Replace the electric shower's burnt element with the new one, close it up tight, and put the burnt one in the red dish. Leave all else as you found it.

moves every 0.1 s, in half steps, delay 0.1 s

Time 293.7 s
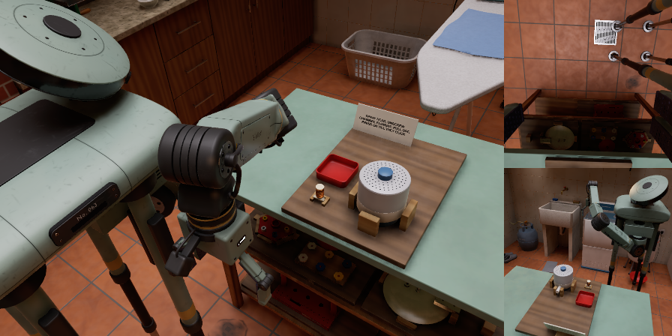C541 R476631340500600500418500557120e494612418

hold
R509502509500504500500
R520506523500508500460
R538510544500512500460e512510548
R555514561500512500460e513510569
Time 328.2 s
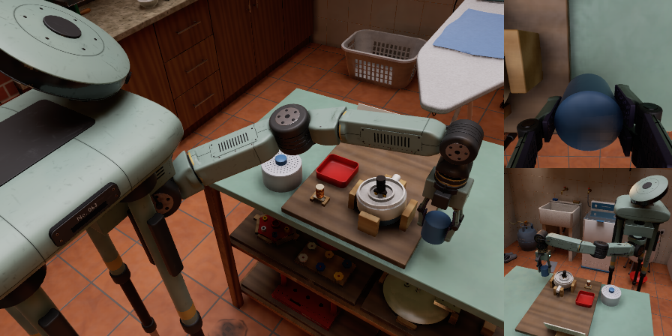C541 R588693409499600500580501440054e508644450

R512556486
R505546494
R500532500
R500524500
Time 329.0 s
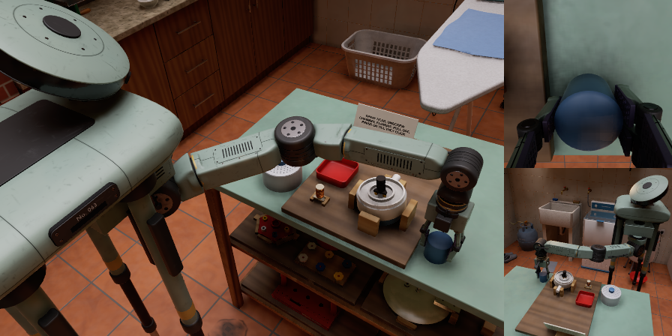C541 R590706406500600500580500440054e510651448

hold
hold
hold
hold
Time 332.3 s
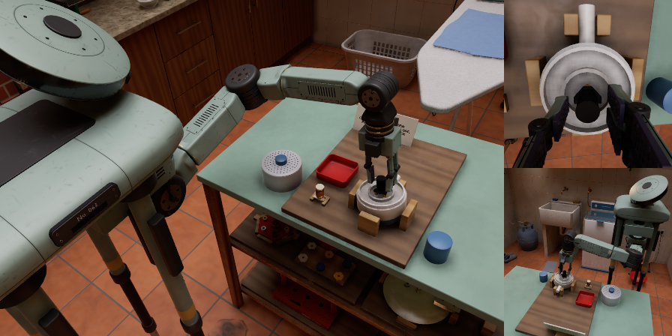C541 R561681440510599492579487440040e481638493

R503514499
R502506501
hold
R500500500500500500469
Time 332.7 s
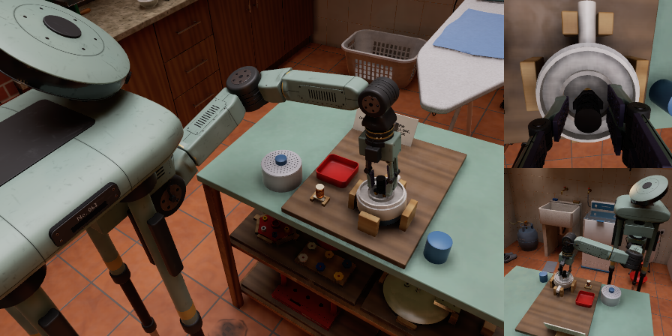C541 R562683440510599492579487440040e481639494

hold
hold
hold
hold
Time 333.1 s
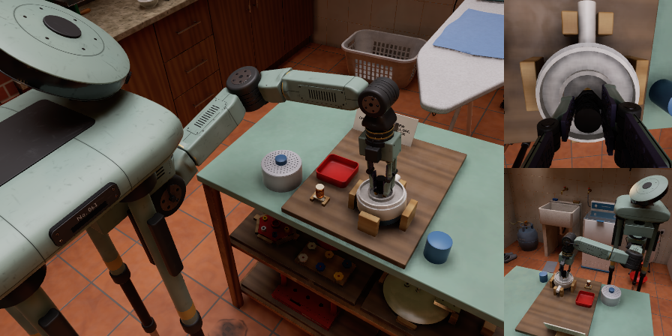C541 R562683440510599492579487440024e481639494

R500500500
hold
hold
hold
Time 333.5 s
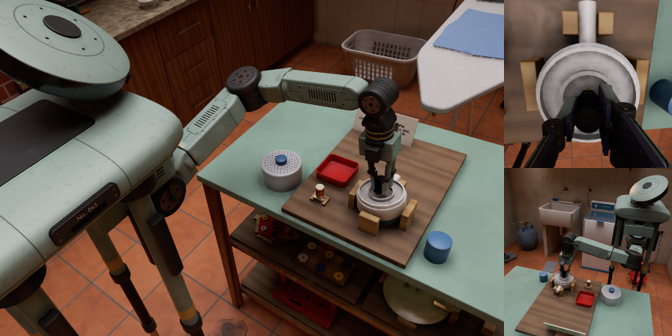C541 R562683440510599492579487440021e481639494

hold
hold
hold
R500502500497500496500
R499502502496498496500
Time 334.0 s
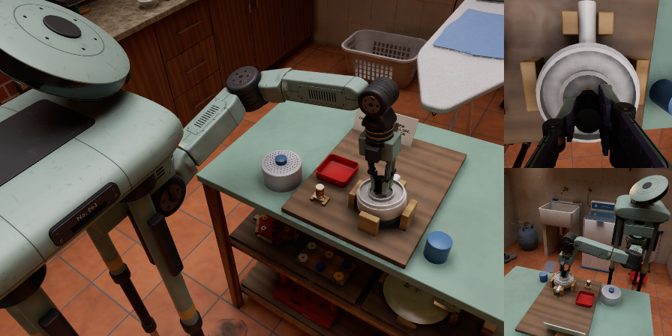C541 R562683440510599492579487440021e481639494

R499498502496498496500
R497496501
R497492501497500496500
R497488501
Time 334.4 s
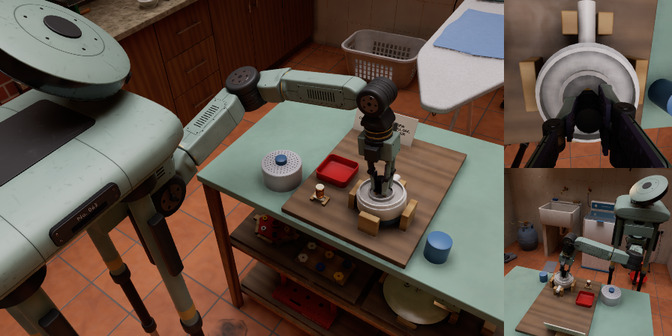C541 R561683440511599491579486440021e480640495

R497484501
R497490501
hold
hold
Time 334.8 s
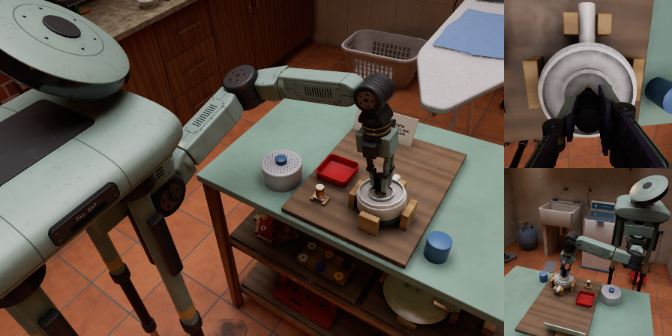C541 R561681440513599490579484440021e479639495

R500502500503500504500
R503508499505500507500
R507510495508500511500
R510508494509500513500
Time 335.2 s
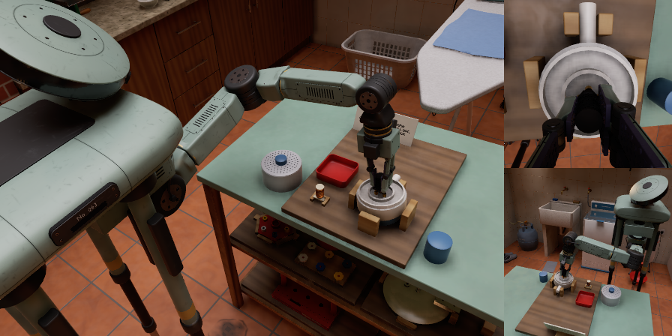C541 R561682440511599492579486440021e481639494

R512506490511500514500
R515504487510500512500
R514506489506500505500
hold
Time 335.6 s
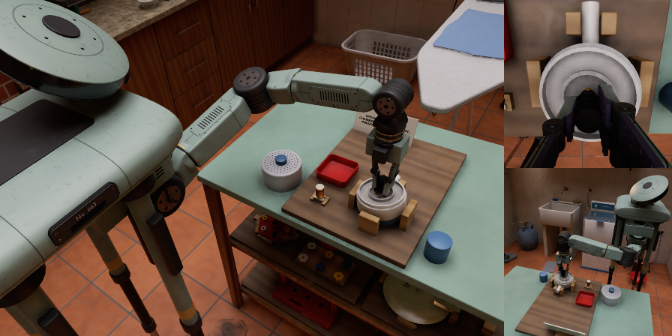C541 R563683439499600500580501440021e488637485

hold
hold
R500498500
R499494502
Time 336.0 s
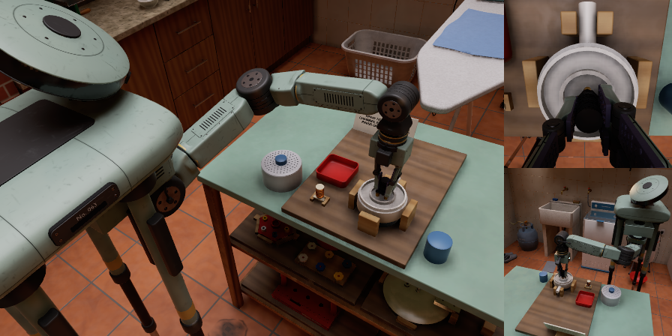C541 R563683438499600501580501440021e488637485

R496480503
R495466506
R486466529
R474476552
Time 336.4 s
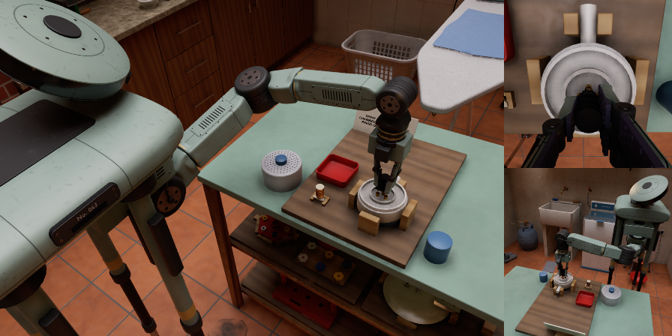C541 R563680439500600500580500440021e487635486

R462490575
R456504583e443512556
R454514587
R454522589
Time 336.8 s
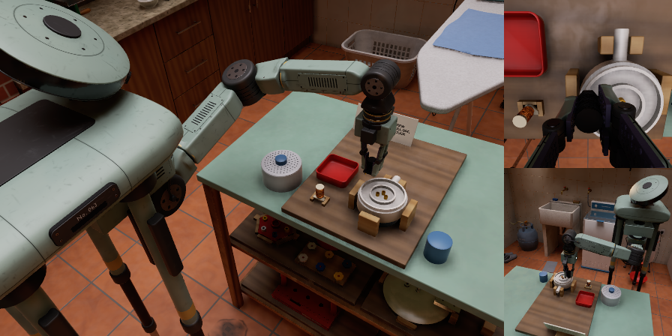C541 R555678455501600500580500440021e475636498

R454528587
R456534583
R462540572
R469542558
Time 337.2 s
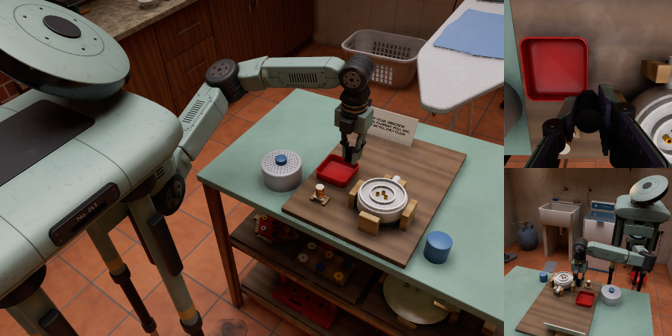C541 R546684473500600500580500440021e462640507

R482540536
R492532516
R498518504
hold
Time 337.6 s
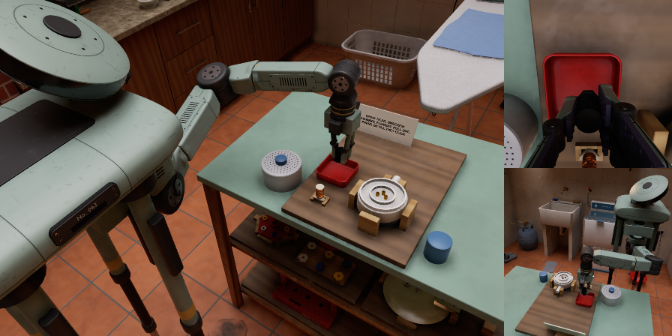C541 R543691480500600500580500440021e459643510

hold
R500500500
R500502500
R500516500
R499530502
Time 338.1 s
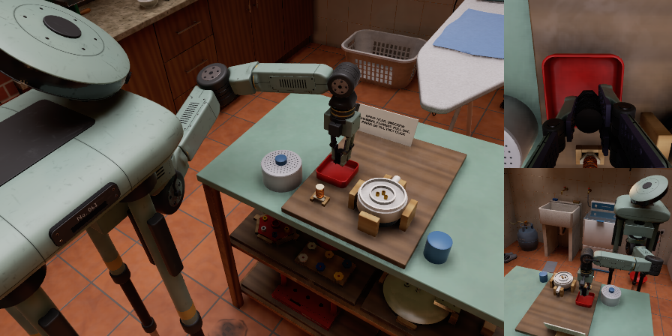C541 R543693480500600500580500440021e459644510

R499538502
R498538499
R499530497
R500520500
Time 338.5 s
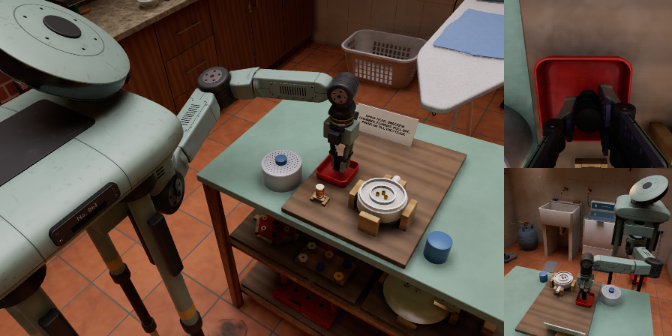C541 R542700480500600500580500440021e458647511

R500508500
hold
hold
R500502500500500500512
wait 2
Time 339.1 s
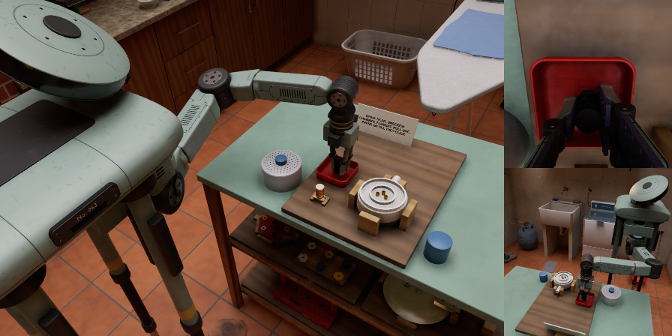C541 R543701480500600500580500440021e458647511

hold
hold
hold
hold
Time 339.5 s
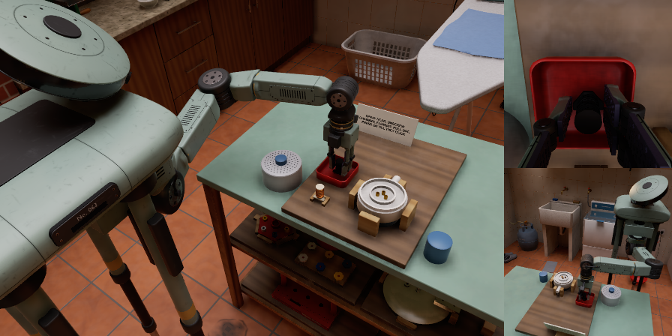C541 R543702480500600500580500440033e458648511

hold
R500488500500500500507
R500468500
R499440497
R496414494e503466490
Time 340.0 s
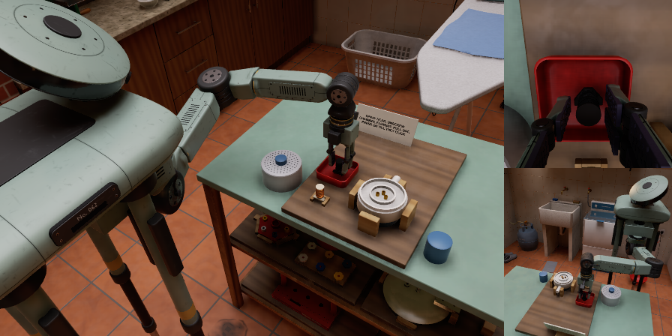C541 R542695480500600500580500440040e458644511

R489406481
R479416465
R465452445
R454490426
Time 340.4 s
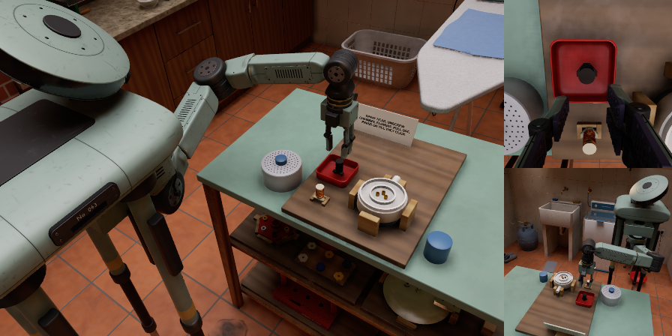C541 R538679473501600500580500440040e457637509

R451522420
R454544426
R463548439
R472540457
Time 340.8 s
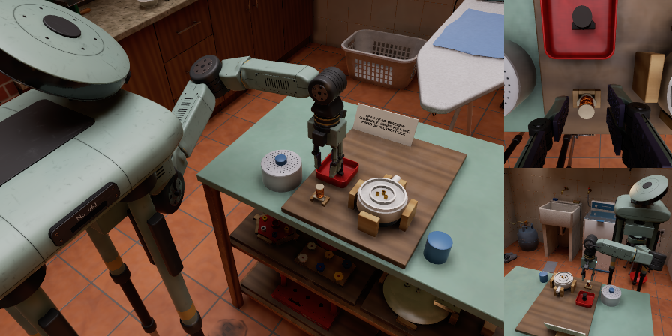C541 R528686458501600501580500440040e455637510

R486526475
R494512490
hold
hold
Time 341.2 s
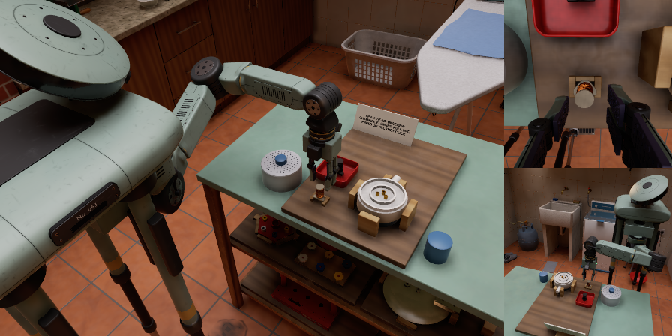C541 R526689455500600500580500440040e456638510

R497514501
R495532502500502500500
R494546504
R496548503e500530509
R497542501
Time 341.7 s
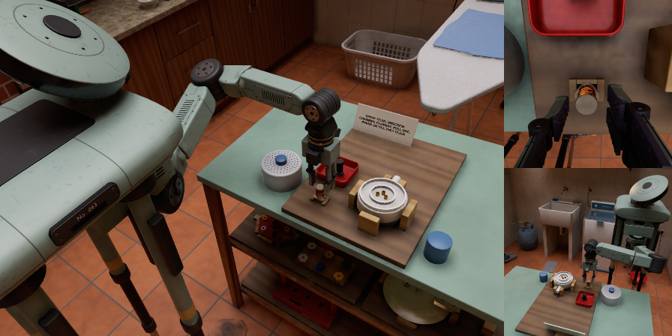C541 R525696455500600500579500439040e455642511

R500530500
R500514500500502500500
hold
hold
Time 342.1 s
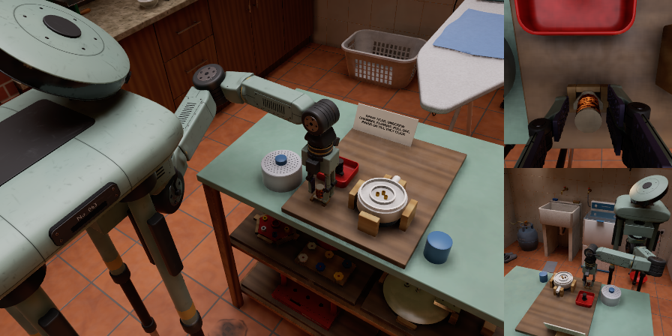C541 R525701455500600500579500438040e455644512

R500500500500500500469
hold
hold
hold
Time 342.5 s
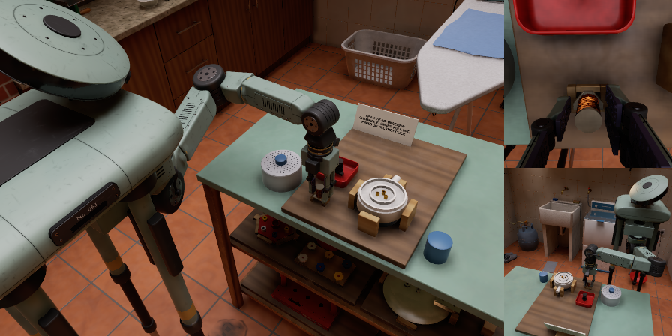C541 R525701455500600500579500438033e455644512

hold
hold
hold
hold
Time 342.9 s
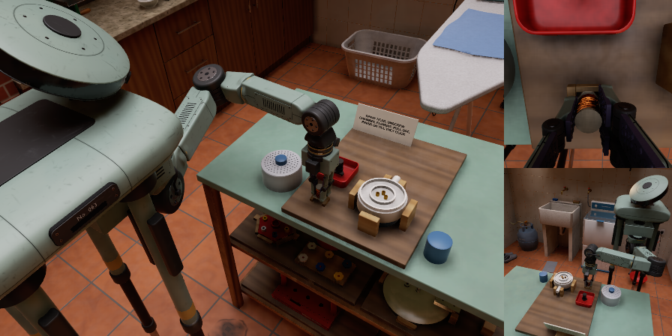C541 R525701455500600500579500438021e455644512

hold
hold
R500482500
R503462499
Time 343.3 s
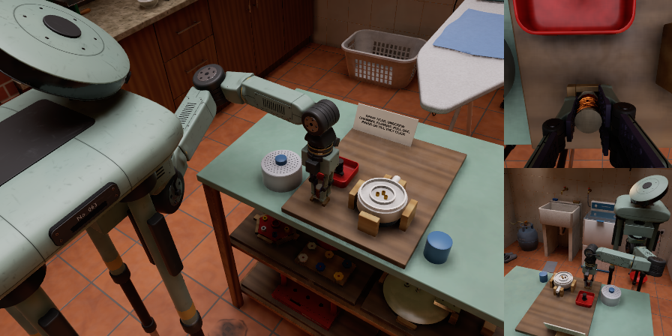C541 R525701455500600500579500438021e455644512

R517440493
R534428486500498500500
R554430478
R571436470
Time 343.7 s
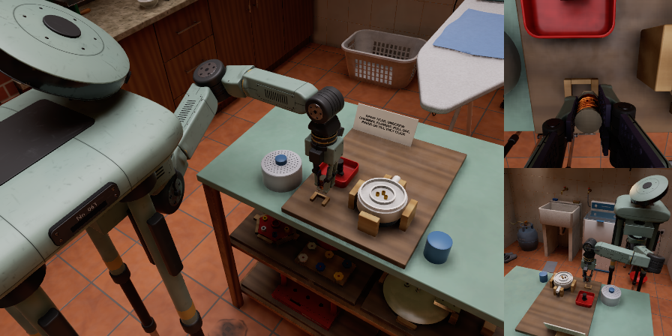C541 R530688453500600500579500439021e461637507

R581444467
R587452465
R584464466
R582474465
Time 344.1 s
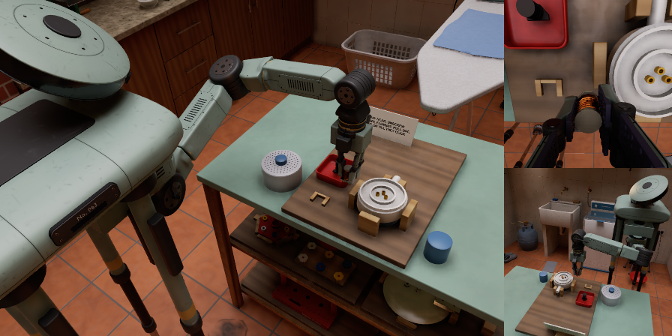C541 R547677446499600500579501439021e476632495

R574486468
R564498474501498498500
R546514485
R527526491
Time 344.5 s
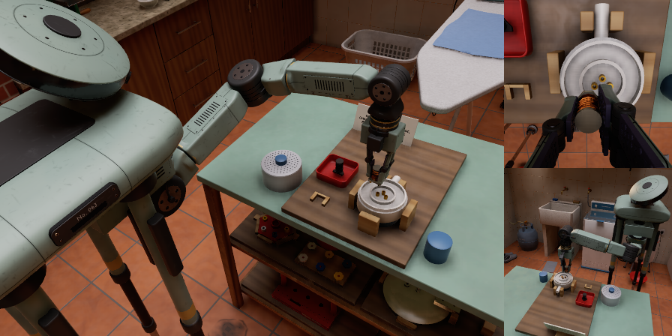C541 R561674439499600500580501440021e487632485

R511528496
R503520499e504518506
R500512500e502514505
hold
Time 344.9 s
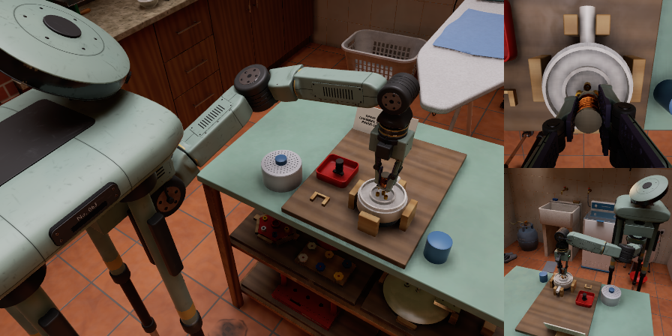C541 R563679438500600500580500440021e488634485

hold
hold
R499502502
R500506504
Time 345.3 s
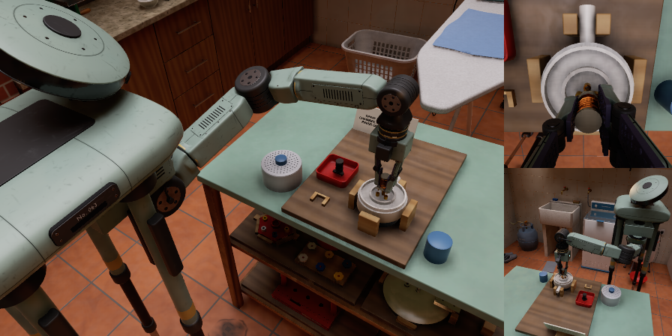C541 R563680438500600500580500440021e488635485

R500508504
R499510502
R500510500
R500510500
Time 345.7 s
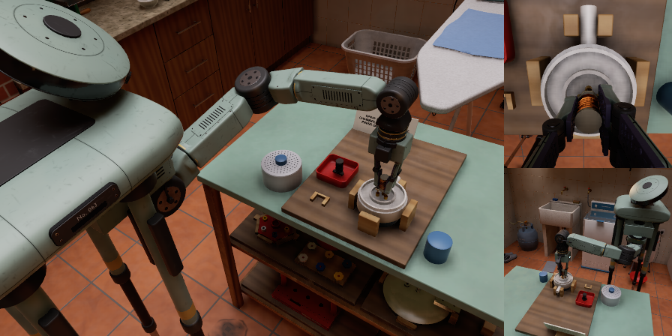C541 R563682439500600500580500440021e488636486

R500510500
R500508500
R500506500
hold
